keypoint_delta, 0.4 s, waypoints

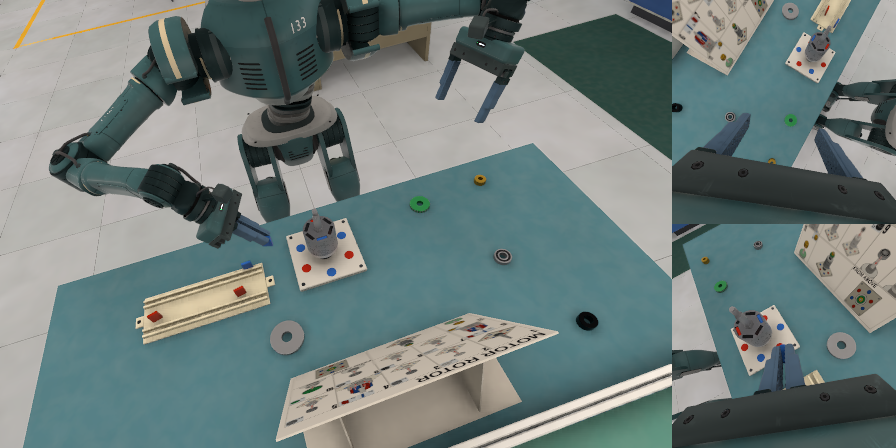R -216 579 426, 64 77 -2, -3 0 -100, 6. L 193 433 602, -35 91 -24, -57 0 82, 90. Base. Camera 1591, -9 79 61, 99 11 0

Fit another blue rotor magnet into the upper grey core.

R617461625488499421470499437 L500500500 B500500500
